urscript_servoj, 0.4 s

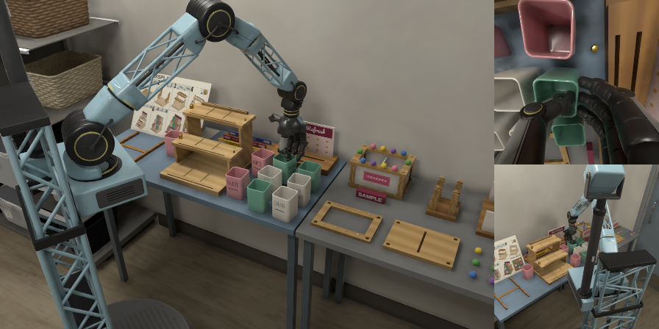R joints 7 50 10 90 -12 42 -8, 797 -2 109, -2 -1 -100, 96 29 -2, 0, tips 0 -12 175, 30 10 177, 0 10 177, -30 10 177. Torso joints 598. Base. Camera -137 -1249 1020, 43 74 -52, 85 -52 -3
servoj([0.1139, 0.8772, 0.1704, 1.5622, -0.2092, 0.7380, -0.1402])
rq_move(255)
set_thumb([0.000, -0.012, 0.175])
set_index([0.030, 0.010, 0.177])
set_middle([0.000, 0.010, 0.177])
set_ring([-0.030, 0.010, 0.177])
set_torso([0.598])
set_base([0.000, 0.000, 0.0000])

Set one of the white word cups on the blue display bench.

servoj([0.1166, 0.8858, 0.1600, 1.5763, -0.2151, 0.7502, -0.1433])
set_thumb([0.000, 0.009, 0.163])
set_index([0.030, -0.001, 0.172])
set_middle([0.000, -0.003, 0.172])
set_ring([-0.030, -0.001, 0.172])
set_base([0.000, 0.000, -0.0001])
